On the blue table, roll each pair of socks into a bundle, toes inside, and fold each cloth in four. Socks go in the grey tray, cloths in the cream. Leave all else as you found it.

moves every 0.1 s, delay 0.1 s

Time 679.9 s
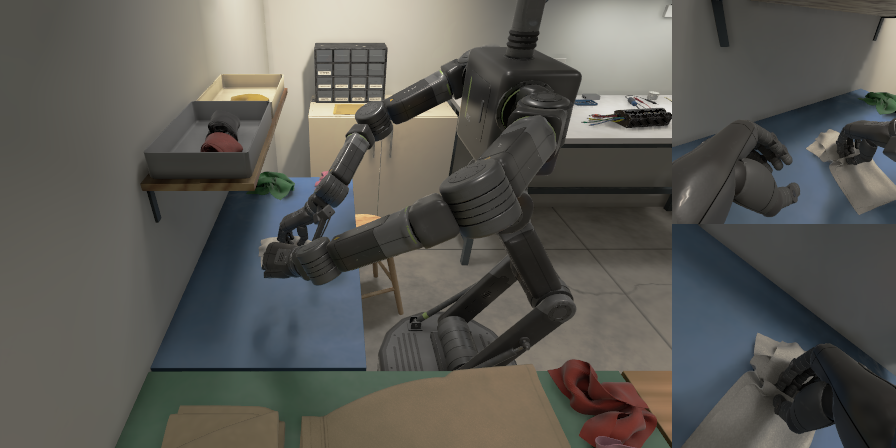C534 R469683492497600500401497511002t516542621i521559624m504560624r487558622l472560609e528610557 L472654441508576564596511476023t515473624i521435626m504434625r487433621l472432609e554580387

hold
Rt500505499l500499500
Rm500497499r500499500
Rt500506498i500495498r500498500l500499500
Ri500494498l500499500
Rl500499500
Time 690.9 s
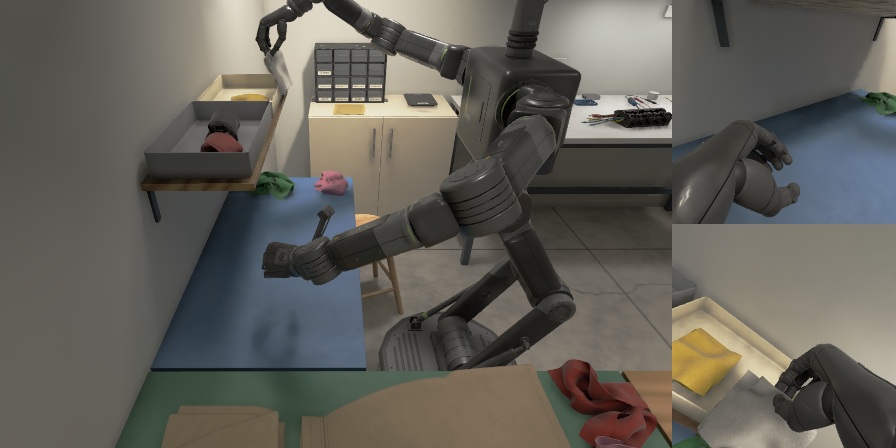C534 R448567586481598499402481498001t516543622i521558625m504558624r487554622l473556609e543561620 L472654441508576564597510476023t515473624i521435626m504434625r487433621l472432609e554580387

R486512499500500501500
R486513500500500502500
R487514499
R488515500
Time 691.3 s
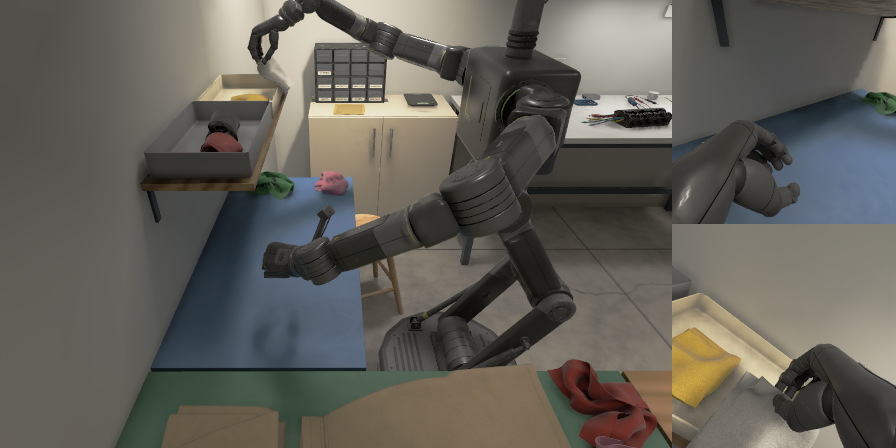C534 R442573585480598499402480497001t516543622i521558625m504558624r487554622l473556609e540564618 L472654442508576564597510476023t515473624i521435626m504434625r487433621l472432609e554580387

R488516500500500501500
R488517500
R489516499500500502500
R489515500
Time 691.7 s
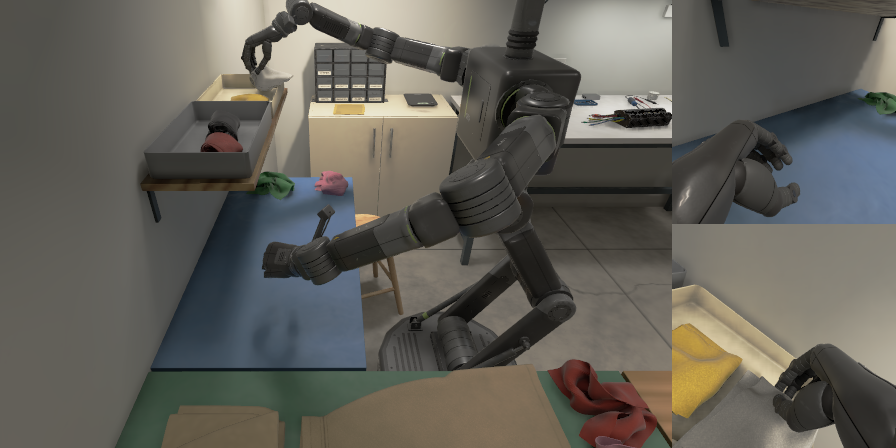C534 R436580585479598499402479497001t516543622i521558625m504558624r487554622l473556609e538567615 L472654442508576564597510476023t515473624i521435626m504434625r487433621l472432609e554580387

R489513500
R489510500500500501500
R490508499500500502500
R491508499500500502500
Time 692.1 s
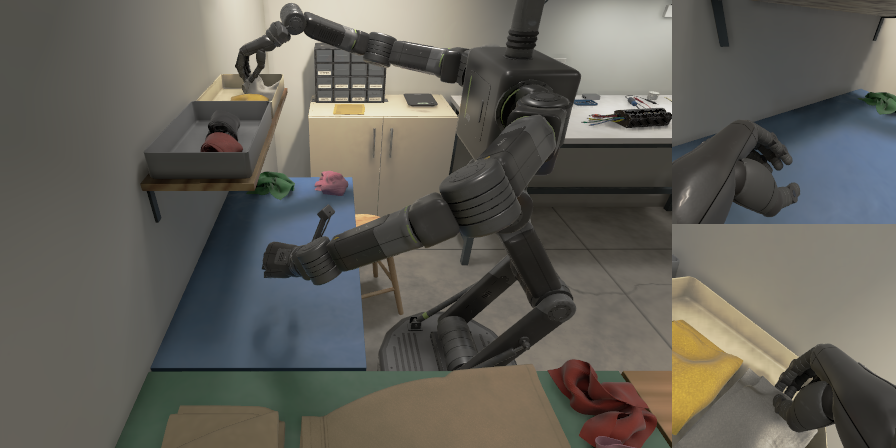C534 R431585585478598499403478497001t516543622i521558625m504558624r487554622l473556609e535569613 L472654442508576564597510476023t515473624i521435626m504434625r487433621l472432609e554580387

R490509500500500502500
R490508500
R490506500500500502500
R490504499
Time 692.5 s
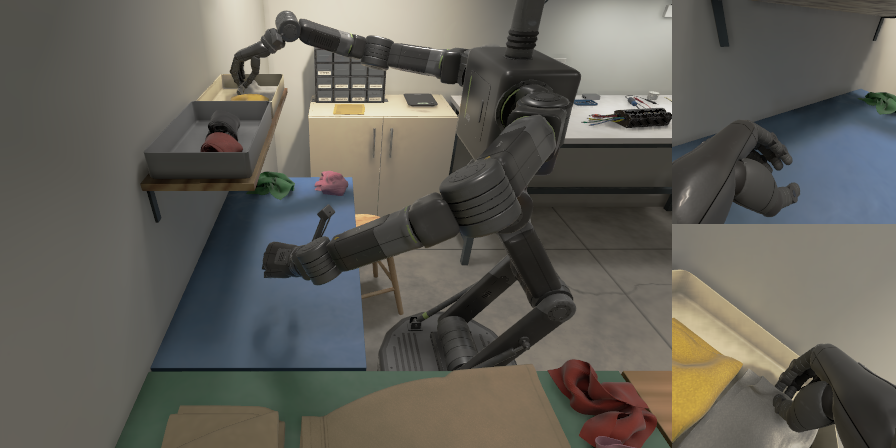C534 R426590584476597499403476497001t516543622i521558625m504558624r487554622l473556609e533571610 L472654442508576564597510476023t515473624i521435626m504434625r487433621l472432609e554580387

R491503500500500502500
R491503500
R490504500
R491503500500500502500
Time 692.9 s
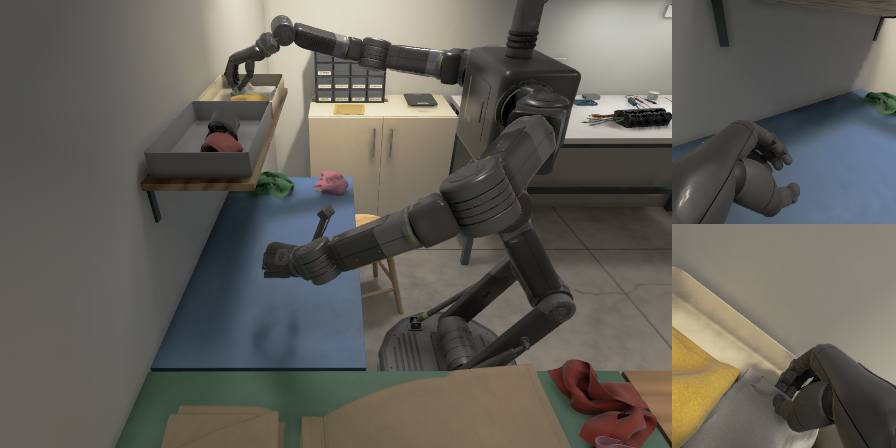C534 R421592584474596499404474497001t516543622i521558625m504558624r487554622l473556609e531572606 L472654442508576564597510476023t515473624i521435626m504434625r487433621l472432609e554580387

R495501500
hold
R501499500500500500500
hold
hold
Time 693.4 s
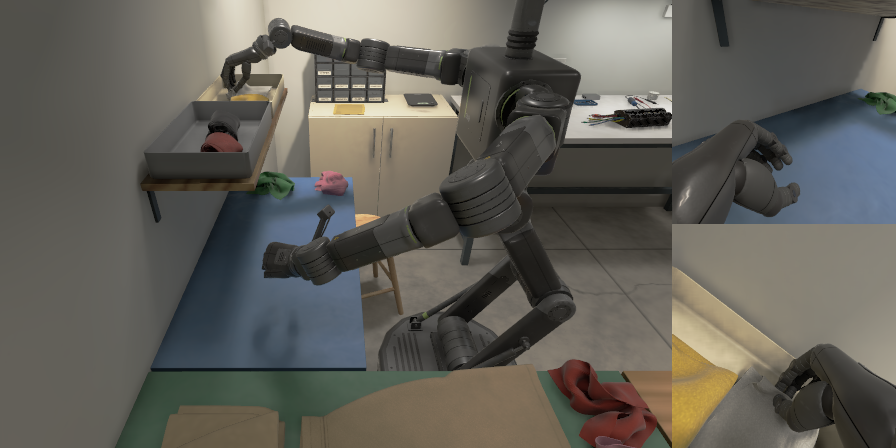C534 R418593584472596499404472497001t516543622i521558625m504558624r487554622l473556609e529572603 L472654441508576564597510476023t515473624i521435626m504434625r487433621l472432609e554580387

R501501501
R500504501
R499503501
R499501500t500504499
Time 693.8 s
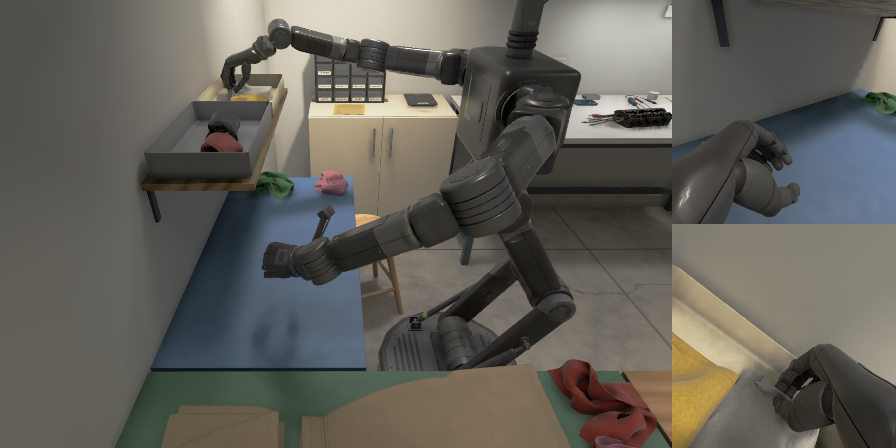C534 R418594584472596499404472497001t516543622i521558625m504558624r487554622l473556609e529573603 L472654441508576564597510476023t515473624i521435626m504434625r487433621l472432609e554580387

R499500500t500502500i500496499m501498500
R499499501t500501500
R499499501t500498501i500498500m500499500r500501500l500501500
Rt499494501i500501500m500502500r500505500l500505500
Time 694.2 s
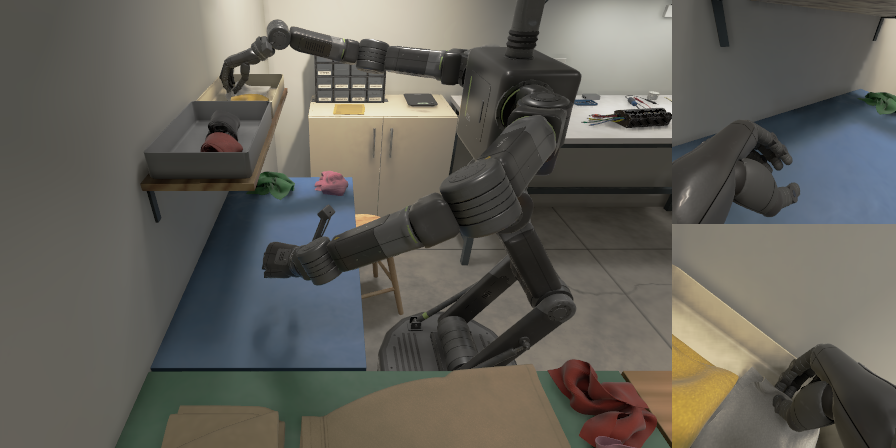C534 R417594584472596499404472497001t516542622i521558625m504558625r487554622l473556609e529572602 L472654441508576564597510476023t515473624i521435626m504434625r487433621l472432609e554580387

R499499500t499489502i500505500m500505500r500508500l499509500
Rt499491502i500503500m500503500r500506500l500506500
R500499500t499487501i500507500m500506500r500508500l500507500
R500499501t499490501i500502500m500502500r500503500l500503500
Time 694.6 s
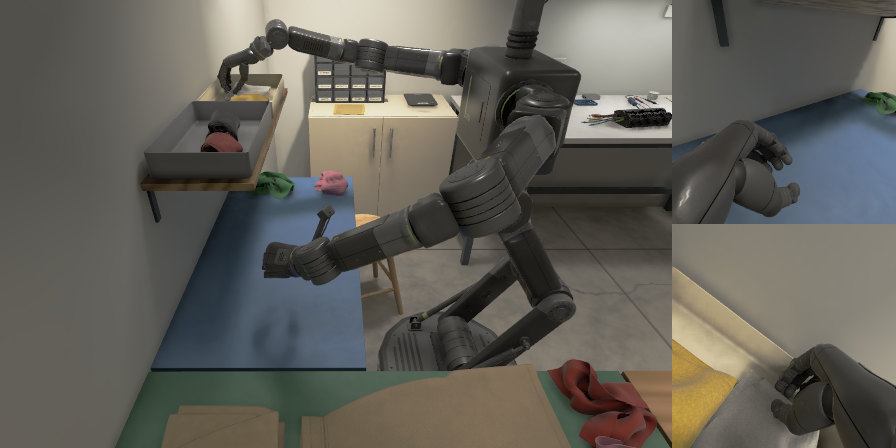C534 R416594584472596499404472497011t515536623i521562625m504562625r487561622l472564609e528572600 L472654442508576564597510476023t515473624i521435626m504434625r487433621l472432609e554580387

R500497501t500487501i500504500m500504500r500504500l500504500
R501495501t500489501r500503500l500503500
R502493501t500491501
R502491501t500494500i500501500m500501500
